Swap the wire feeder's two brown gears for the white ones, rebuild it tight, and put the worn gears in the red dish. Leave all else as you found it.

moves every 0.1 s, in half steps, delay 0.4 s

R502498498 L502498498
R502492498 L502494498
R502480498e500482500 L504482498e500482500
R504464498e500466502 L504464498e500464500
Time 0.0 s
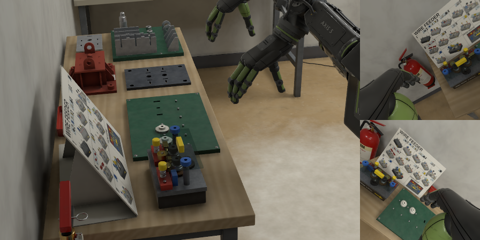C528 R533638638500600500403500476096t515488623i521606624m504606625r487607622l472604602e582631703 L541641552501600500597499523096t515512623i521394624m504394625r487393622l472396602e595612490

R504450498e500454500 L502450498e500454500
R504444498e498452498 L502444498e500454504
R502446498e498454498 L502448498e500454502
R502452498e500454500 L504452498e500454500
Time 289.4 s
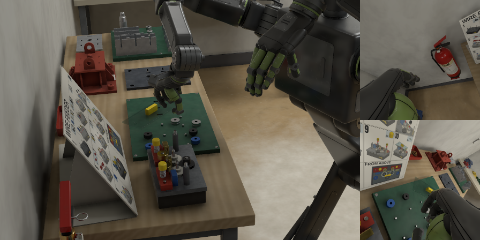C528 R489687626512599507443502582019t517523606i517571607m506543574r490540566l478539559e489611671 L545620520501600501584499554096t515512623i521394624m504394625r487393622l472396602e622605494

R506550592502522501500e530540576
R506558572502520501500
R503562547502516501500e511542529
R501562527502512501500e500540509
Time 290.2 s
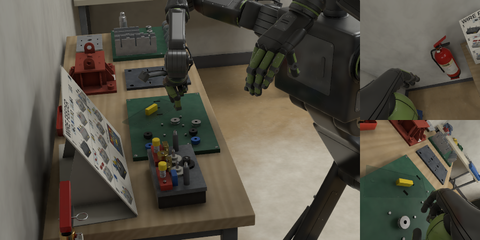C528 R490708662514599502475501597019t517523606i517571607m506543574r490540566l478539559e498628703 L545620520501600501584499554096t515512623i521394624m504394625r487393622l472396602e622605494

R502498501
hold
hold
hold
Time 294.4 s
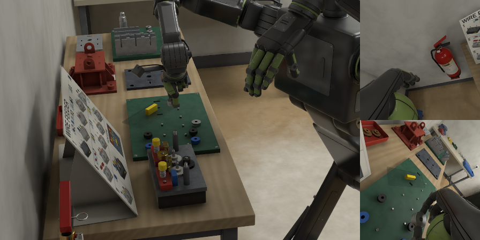C528 R490686624514599504479499598013t517527606i518566608m507544563r490541557l478542551e488612664 L545620520501600501584499554096t515512623i521394624m504394625r487393622l472396602e622605494

R500520424
R500532450
R500542476
R498544495
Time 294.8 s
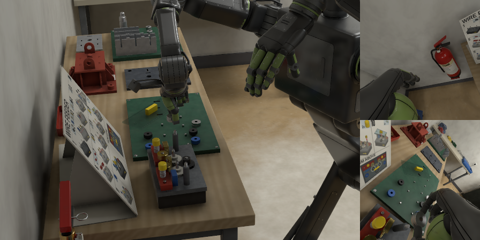C528 R491686598514599503481500598014t517527606i518566608m507545563r490542556l478542551e491611639 L545620520501600501584499554096t515512623i521394624m504394625r487393622l472396602e622605494

R499538502
R498524504
R501508503
R501500503
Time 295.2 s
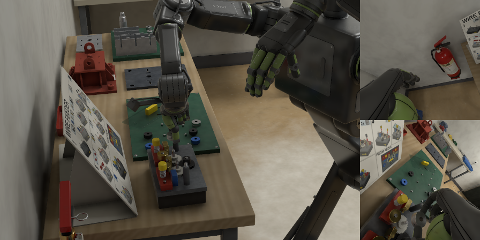C528 R492693588514599503480500598014t517527606i518566608m507545563r490542556l478542551e492618630 L545620520501600501584499554096t515512623i521394624m504394625r487393622l472396602e622605494

hold
hold
hold
R500498504
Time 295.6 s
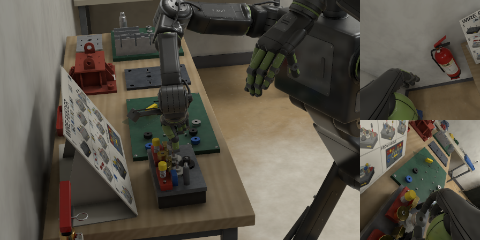C528 R491698587514599502481501598014t517527606i518566608m507545563r490542556l478542551e492620630 L545620520501600501584499554096t515512623i521394624m504394625r487393622l472396602e622605494

R499498506
hold
R500498504
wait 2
R503500503
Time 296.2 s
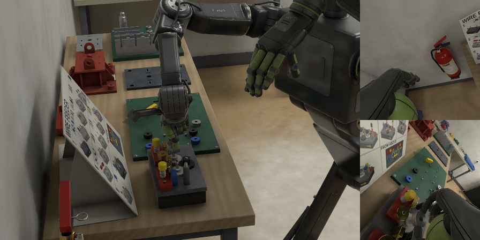C528 R491698588514599502480501598014t517527606i518566608m507545563r490542556l478542551e492620630 L545620520501600501584499554096t515512623i521394624m504394625r487393622l472396602e622605494

R505504504500502500500
R503508503
R501512503
R501516503
R501516503
R501516503
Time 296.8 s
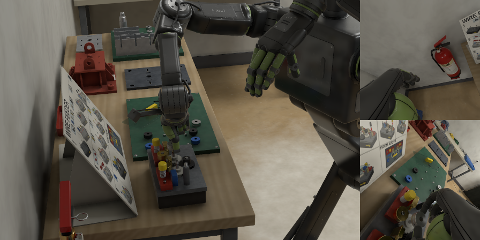C528 R492699588514599502481501598014t517527606i518566608m507545563r490542556l478542551e492620630 L545620520501600501584499554096t515512623i521394624m504394625r487393622l472396602e622605494

R501514503
R501510503
R501506503
hold
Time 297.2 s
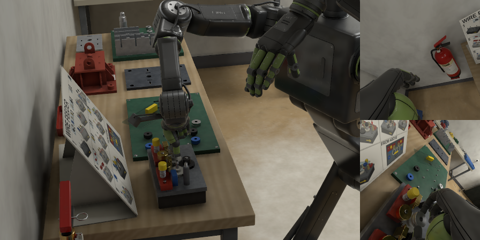C528 R492702588514599502481500598014t517527606i518566608m507545563r490542556l478542551e491623629 L545620520501600501584499554096t515512623i521394624m504394625r487393622l472396602e622605494

hold
R501498503
hold
Rt501504499i501495498r500501500
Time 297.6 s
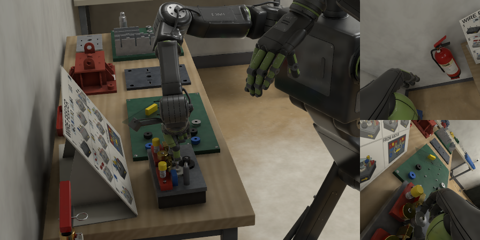C528 R492705588514599502481501598014t517527606i518566608m507545563r490542556l478542551e491624629 L545620520501600501584499554096t515512623i521394624m504394625r487393622l472396602e622605494

Rt500501499i500498499r500501500
Rt500499500i500501500r500499500
Rt499496500i499503500r500499500
Rt499496501i500503500
Rt499497500
Rt500499500i500502500m500499503r500499502l500499502
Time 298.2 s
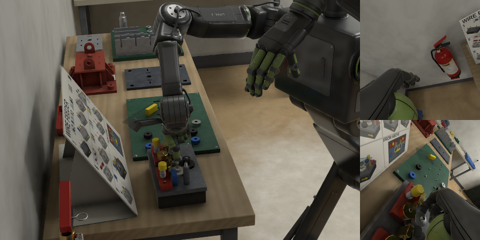C528 R492705588514599502481501598015t518527606i517567608m507545563r490543556l478542551e491624629 L545620520501600501584499554096t515512623i521394624m504394625r487393622l472396602e622605494

Rm500499506r500499504
R499496502l501498505
R499480502m500500506r500499506l500499504
R501460503m500500505l500500503
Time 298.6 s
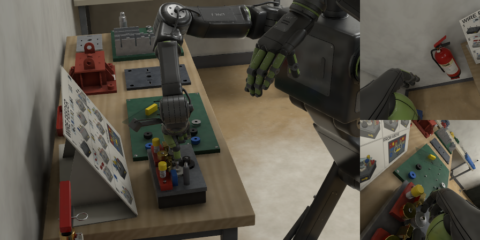C528 R492705588514599502481501598020t517523607i517570608m507545563r490541557l478542552e491624629 L545620520501600501584499554096t515512623i521394624m504394625r487393622l472396602e622605494

R503442503m500500505r500500504l500500502
R502434505500498500500r500500502l500500502e508458508
R502436510r500500502
R503448519
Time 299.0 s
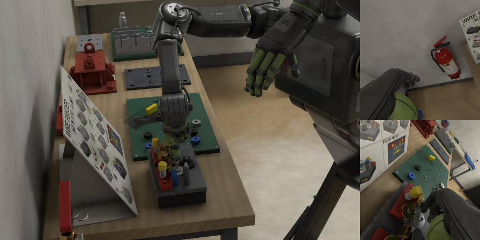C528 R491701588514599502481501598020t517523607i517571608m507544571r490540563l478540557e491621630 L545620520501600501584499554096t515512623i521394624m504394625r487393622l472396602e622605494

R509464539l501499501
R512476562500498500500
R519486587500496500500
R523494604500496500500
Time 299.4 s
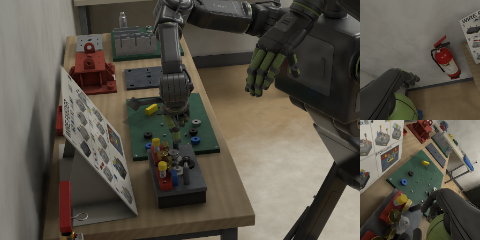C528 R492688590514599502480501598020t517523607i517571608m507544574r490540566l478540558e492613633 L545620520501600501584499554096t515512623i521394624m504394625r487393622l472396602e622605494

R526502616501496498500
R528508626503496499500
R529514628503494499500e503502608
R530522626e509510611
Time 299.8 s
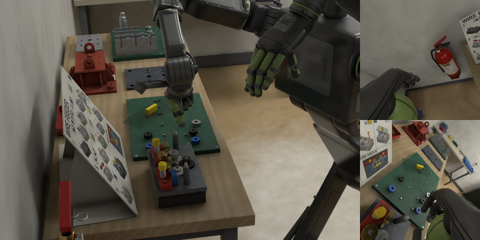C528 R495685606513599502478501598020t517523607i517571608m507544574r490540566l479539559e490609649 L545620520501600501584499554096t515512623i521394624m504394625r487393622l472396602e622605494

R528532621500496500500e513526610
R526544616502494501500e516538605
R522558599e515546581
R519566578503496499500e512550562
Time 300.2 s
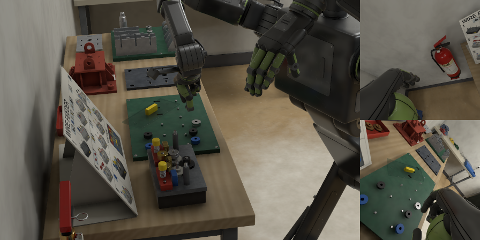C528 R502688633514599503475501597020t517523607i517571608m507544574r490540566l479539559e490610673 L545620520501600501584499554096t515512623i521394624m504394625r487393622l472396602e622605494

R513568551e505558539
R508566532e500562526
R506554516e496552514
R504538506e496534500
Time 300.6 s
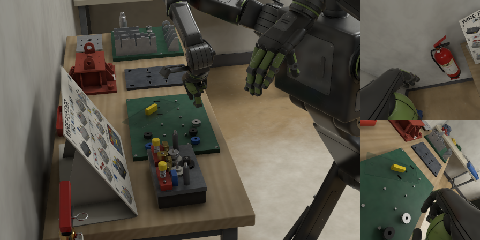C528 R506700654514599503471501596020t517523607i517571608m507544574r490540566l479539559e494619692 L545620520501600501584499554096t515512623i521394624m504394625r487393622l472396602e622605494

R501520503499498502500
hold
R504498502500500500500
hold
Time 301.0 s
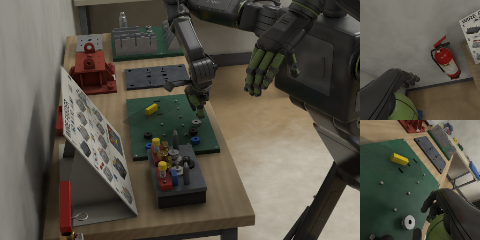C528 R507712658514599504471501596020t517523607i517571608m507544574r490540566l479539559e493630696 L545620520501600501584499554096t515512623i521394624m504394625r487393622l472396602e622605494

hold
hold
hold
R501498498
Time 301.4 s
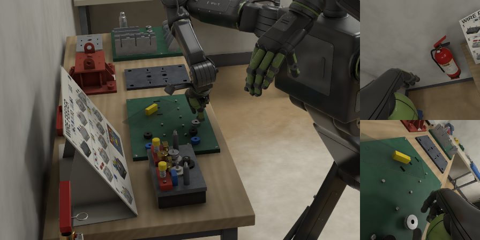C528 R507713658514599503470501595020t517523607i517571608m507544574r490540566l479539559e493630696 L545620520501600501584499554096t515512623i521394624m504394625r487393622l472396602e622605494

R502498496
hold
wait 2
R504508502
R503518503
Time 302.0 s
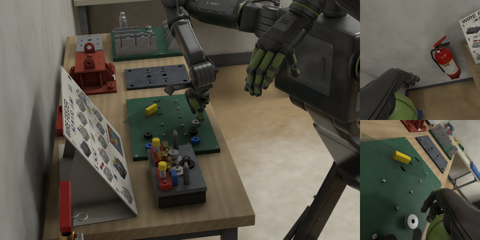C528 R507713658514599504470501595020t517523607i517571608m507544574r490540566l479539559e493630695 L545620520501600501584499554096t515512623i521394624m504394625r487393622l472396602e622605494

R501522503
R502520501e496514498
R502518501e498518499
R502516501e499520502
R502510501
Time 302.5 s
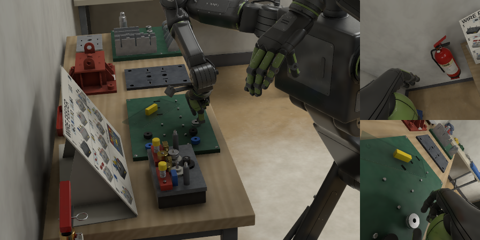C528 R507715658514599504470501596020t517523607i517571608m507544574r490540566l479539559e492632694 L545620520501600501584499554096t515512623i521394624m504394625r487393622l472396602e622605494

hold
hold
hold
Rt500505500i500495500
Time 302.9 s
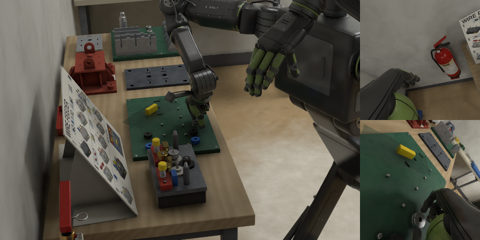C528 R507720658514599504470501596020t517523607i517571608m507544574r490540566l479539559e492635694 L545620520501600501584499554096t515512623i521394624m504394625r487393622l472396602e622605494

hold
Ri500495500
Rt500498499i500499499
Rt500500499i500497498m500500499r500500499
Rt501503498i501495497m500500497r500500497l500500498
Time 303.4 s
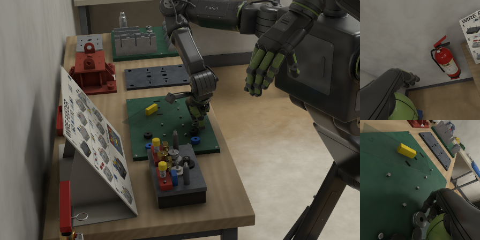C528 R507720658514599503470501596015t517526607i517568608m507544574r490540566l479539559e492635694 L545620520501600501584499554096t515512623i521394624m504394625r487393622l472396602e622605494

Rt501506498i501494498
Rm500500497r500500497l501500497
R502490501t500506499i501494499m500500497r500500497
R502474501i501494498m500500497r500500497l501501498
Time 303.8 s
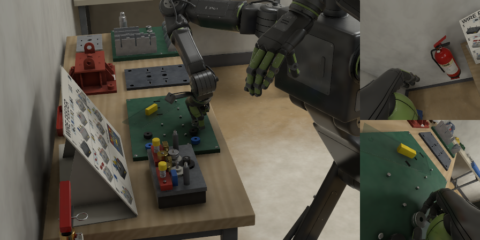C528 R507720658514599503470501596015t517525606i517566607m507544573r490540565l479539559e492635694 L545620520501600501584499554096t515512623i521394624m504394625r487393622l472396602e622605494

R501456498t500506498m500500497r500500497l500500498
R503440499m500500497r500500497l500500498
R501428492
R498424480m500500497r500501498l500501498
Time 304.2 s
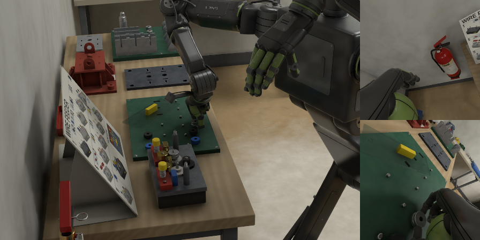C528 R507718658514599503470501595013t517527607i517565608m507544569r490540561l479540556e493635695 L545620520501600501584499554096t515512623i521394624m504394625r487393622l472396602e622605494

R495426461500502500500
R493432440e480456446
R489442419500504500500m500501498r499501499l500501498e473454416
R486448400e475440396
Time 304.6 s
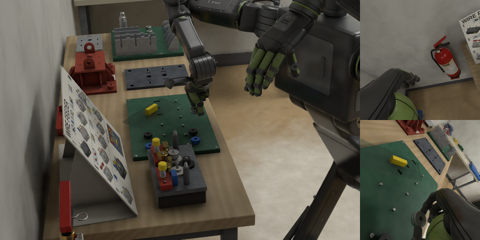C528 R507704656514599503470501595013t517527606i517566608m507544566r491540559l479540553e494629697 L545620520501600501584499554096t515512623i521394624m504394625r487393622l472396602e622605494

R485458389500504500500e481442383
R484468382500506500500r500501499e493442375
R483476379e501458376
R482482377500504500500e505480382
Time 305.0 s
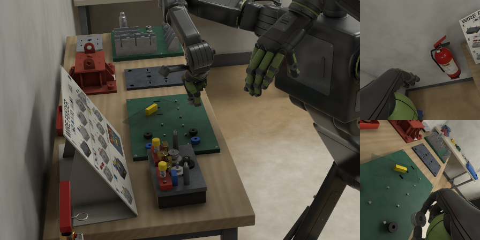C528 R504691640514599504472500596013t517527606i517566608m507545563r490541557l478541551e489619681 L545620520501600501584499554096t515512623i521394624m504394625r487393622l472396602e622605494

R483488377498504499500r500502499e511494385
R482492377497504501500e523490381
R480498380497504501500e529500388
R481502387497504501500
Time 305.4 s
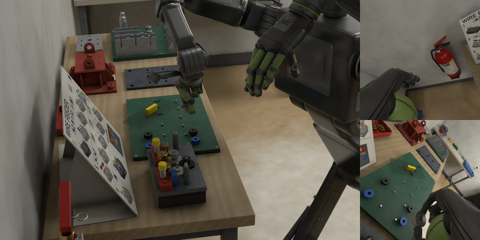C528 R500686614514599504476499597013t517527606i517566608m507545563r490542556l478541551e489610654 L545620520501600501584499554096t515512623i521394624m504394625r487393622l472396602e622605494

R485512400
R486522422499502502500
R490534448499502502500
R492544473
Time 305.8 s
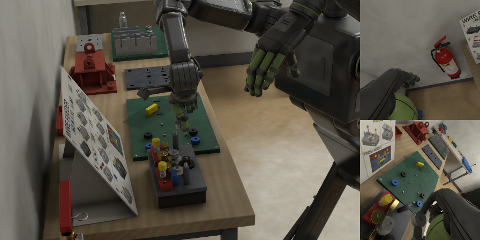C528 R496685587514599503479500598013t517527606i517566608m507545563r490543556l478541551e495611630 L545620520501600501584499554096t515512623i521394624m504394625r487393622l472396602e622605494

R495544491
R497536501
R500524504
hold
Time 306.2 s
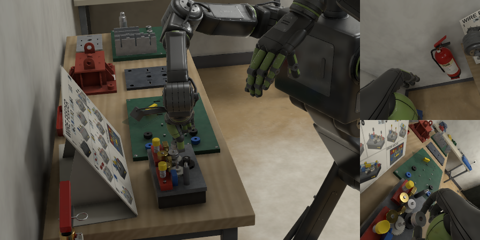C528 R495692573514599503481500598013t517527606i517566608m507545563r490543556l478541551e499619617 L545620519501600501584499554096t515512623i521394624m504394625r487393622l472396602e622605494

hold
hold
hold
hold
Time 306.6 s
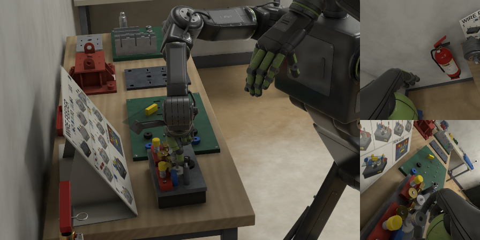C528 R494698573514599503480500598013t517527606i517566608m507545563r490543556l478541551e499622616 L545620520501600501584499554096t515512623i521394624m504394625r487393622l472396602e622605494

R498498506
hold
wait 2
R505500504
R507502505498502499500
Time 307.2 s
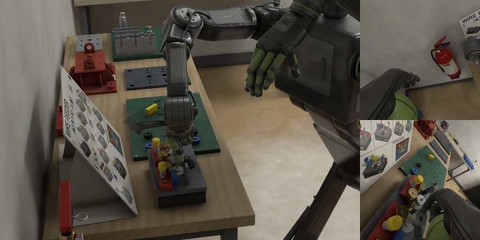C528 R494698573514599503480500598013t517527606i517566608m507545563r490543556l478541551e498622616 L545620520501600501584499554096t515512623i521394624m504394625r487393622l472396602e622605494

R505508504
R501514503
R499516502
R501516503
R501516503
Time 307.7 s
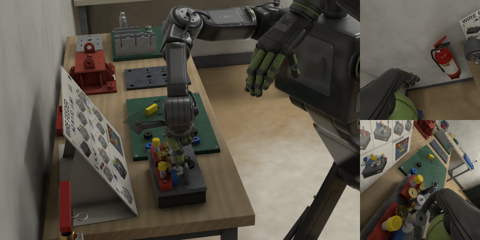C528 R495699573514599502481501598013t517527606i517566608m507545563r490543556l478541551e498623617 L545620520501600501584499554096t515512623i521394624m504394625r487393622l472396602e622605494

R501516503
R501510503
R501506503
hold
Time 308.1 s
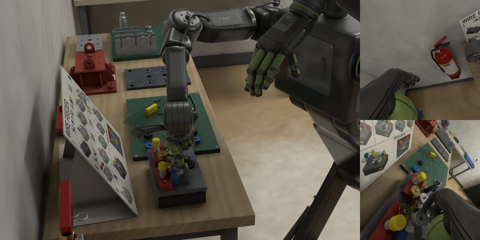C528 R495703573514599502481501598013t517527606i517566608m507545563r490543556l478541551e498625616 L545620520501600501584499554096t515512623i521394624m504394625r487393622l472396602e622605494

R501500503
hold
hold
Rt500503499i501496499
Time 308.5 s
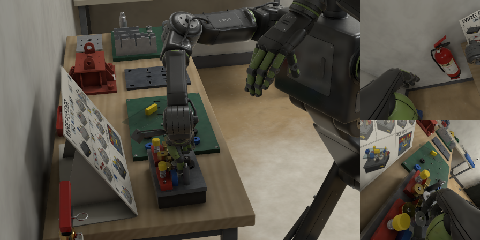C528 R495705573514599502481501598013t517527606i517566608m507545563r490543556l478541551e498626616 L545620520501600501584499554096t515512623i521394624m504394625r487393622l472396602e622605494

Rt499500500i500499500
Rt500498500i500502500
Rt499495500i499504499
hold
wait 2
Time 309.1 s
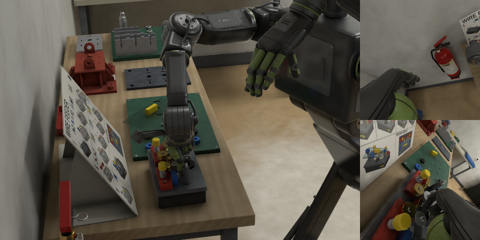C528 R495705573514599502481501598014t517527607i517567608m507545563r490543556l478541551e498626616 L545620520501600501584499554096t515512623i521394624m504394625r487393622l472396602e622605494

Rt499496500i500502501
R502488501i500503501
R504468502t498495501
R504448502
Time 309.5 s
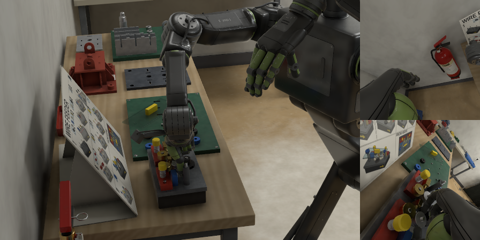C528 R494705574514599502482501598017t518525606i517569607m507545563r490543556l478541551e498626616 L545620520501600501584499554096t515512623i521394624m504394625r487393622l472396602e622605494

R504436502t497496501i500499500
R504446502
R501470503t500501500i500499500m500499504r500499502l500498502
Rt501503500m500498507r500498506l500498505
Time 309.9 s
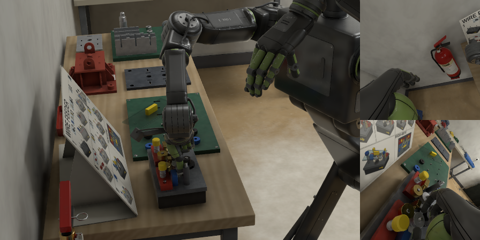C528 R494701574514599502482501598020t519523606i517572608m507545563r490543556l478541551e498623617 L545620520501600501584499554096t515512623i521394624m504394625r487393622l472396602e622605494

Rm500498507r500498504l500499504
Rm500500506r500497504l500500502
Rm500500505r500498504l501500504
R503498503
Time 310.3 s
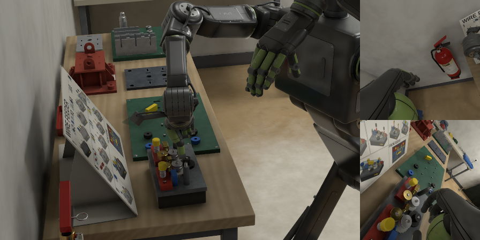C528 R495692573514599502481501598022t516521607i517571608m507544565r490543557l478540552e498619618 L546620520501600501584499554096t515512623i521394624m504394625r487393622l472396602e622605494

Rl501499504
R503498503r500500502l500500502
Rl500500501
Rr500501501
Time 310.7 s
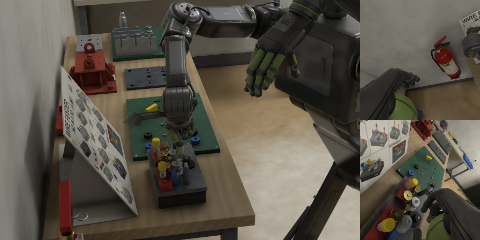C528 R494693573514599502481501598019t517523607i517571608m507543573r490539563l479539557e498620618 L545620520501600501584499554096t515512623i521394624m504394625r487393622l472396602e622605494

Rr500501501
hold
Rt500498504i499504506m499500505
Rt501489513i500515515m498505523
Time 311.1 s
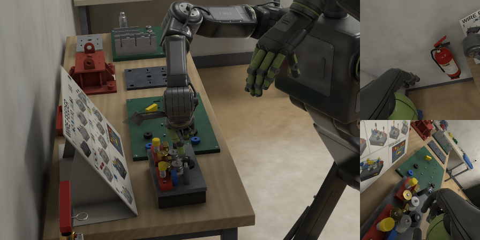C528 R495693573514599502481501598019t517523607i517571608m507543574r490540566l479539560e498619618 L545620520501600501584499554096t515512623i521394624m504394625r487393622l472396602e622605494

Rt501476517i501527516m498529544
Rt499471512i507527509m501552543
Rt499476503i505516501m503553526
Ri505507499m501537507
Rt496491497m500518500
Rt495494498
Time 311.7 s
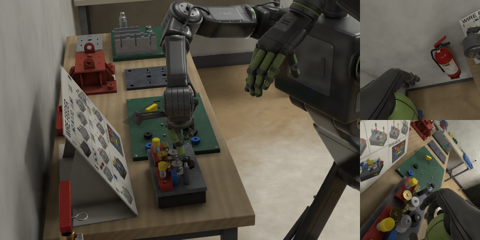C528 R495693573514599502481501598055t518506623i518595625m505556610r490540566l479539560e498619618 L545620520501600501584499554096t515512623i521394624m504394625r487393622l472396602e622605494

hold
hold
R500482509t499502500i500495501m500493500
R500468515t500504501i500488501m500487500e500476511
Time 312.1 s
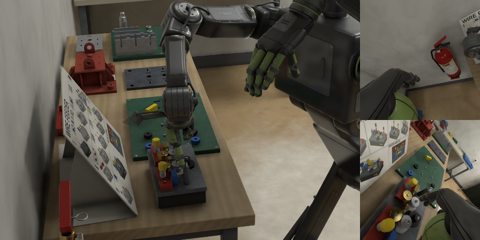C528 R495693573514599502481501598096t517487623i524606624m506605625r490540566l479539560e498619618 L545620520501600501584499554096t515512623i521394624m504394625r487393622l472396602e622605494

R503464534501498503500i500486501m500487501e495466526
R508470558i500488500m500487500e486464546
R511480581498498504500t501501501i500489500m500488500
R512490599498498504500i500489500m500488500
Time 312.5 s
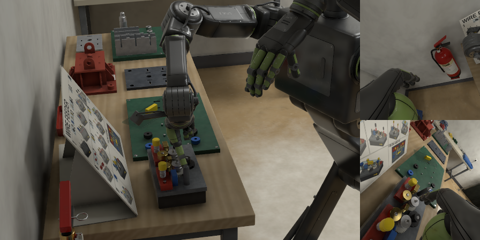C528 R495691574514599502481501598096t514484622i524603625m506603625r490540566l479539560e498617619 L545620520501600501584499554096t515512623i521394624m504394625r487393622l472396602e622605494

R514498613500496504500i500488500m500488500
R517504623499496506500i500488500m500488500
R518510625499496506500t500501500i500495500m500495500
R518516625499496506500t500516504i499496499m500497499r500500499l500500499
